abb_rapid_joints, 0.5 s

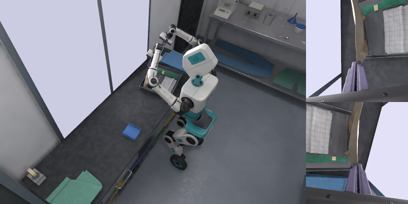R joints 115 36 -81 68 97 -99 -65, 589 -226 339, 32 15 -94, 93 16 34, 2. L joints 114 8 -76 70 88 -104 -15, 540 17 331, 35 -2 -94, -91 -22 -34, 2. Torso joints 253. Base. Camera -290 1231 1639, 33 -53 -78, -81 -58 6
T_ROB_R: MoveAbsJ [114.9,35.7,-80.8,68.3,97.2,-99.0,-65.1], vmax, fine, tool0;
T_ROB_R: g_MoveTo 1.9;
T_ROB_L: MoveAbsJ [113.9,8.3,-75.9,70.0,88.5,-104.0,-15.2], vmax, fine, tool0;
T_ROB_L: g_MoveTo 1.9;
Set_torso [253.2];
Set_base [0.0,0.0,0.0];

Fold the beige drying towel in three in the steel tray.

T_ROB_R: MoveAbsJ [113.1,41.3,-80.4,78.1,97.8,-97.7,-61.1], vmax, fine, tool0;
T_ROB_R: g_MoveTo 1.4;
T_ROB_L: MoveAbsJ [114.4,11.1,-79.4,78.6,91.9,-101.1,-9.0], vmax, fine, tool0;
T_ROB_L: g_MoveTo 0.0;
Set_base [-0.1,0.0,0.0];
